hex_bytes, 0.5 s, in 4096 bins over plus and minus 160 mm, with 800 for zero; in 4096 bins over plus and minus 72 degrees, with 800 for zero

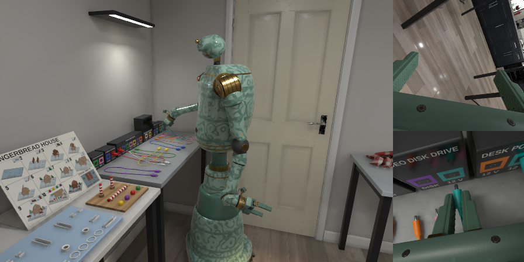R -291 527 2007, -61 77 19, 30 0 95, 11. L 366 746 1137, 94 32 -14, 14 -72 -68, 110. Base. Camera 1437, 0 26 97, 100 -1 0

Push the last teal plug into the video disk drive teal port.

8737DC84E8038187FEFFE800800800800800800000800800800
